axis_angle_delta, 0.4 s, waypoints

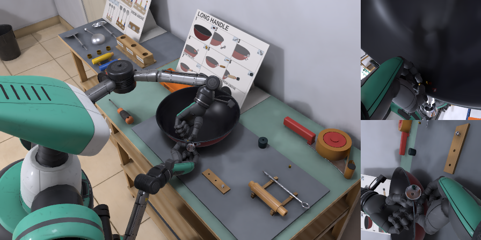R 499 129 81, 44 90 8, 76 -32 -57, 0, tips 17 35 106, 19 54 108, 6 44 68, -10 41 60, -22 41 55. L 498 131 87, -51 -78 -37, 46 -61 64, 0, tips 17 -36 107, 18 -57 108, 6 -44 74, -10 -40 66, -21 -39 59. Base. Camera 298 -659 952, 17 71 -68, 95 -30 -8

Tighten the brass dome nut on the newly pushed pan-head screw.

right position: 0.0 0.1 0.0; rotation: -0.51 0.86 0.00 0.5; gripper: 0.1; thumb: 0.0 0.3 -0.2; index: 0.0 -0.2 -0.1; middle: 0.0 0.0 0.2; ring: 0.0 0.0 0.0; little: 0.0 0.0 0.0
left position: 0.0 0.0 0.0; rotation: -0.53 -0.75 -0.40 10.2; thumb: 0.1 -0.5 -0.3; index: 0.1 0.7 -0.4; middle: 0.0 0.0 -0.3; ring: 0.0 0.0 -0.3; little: 0.0 0.0 -0.3
base: 0.0 0.0 0.0
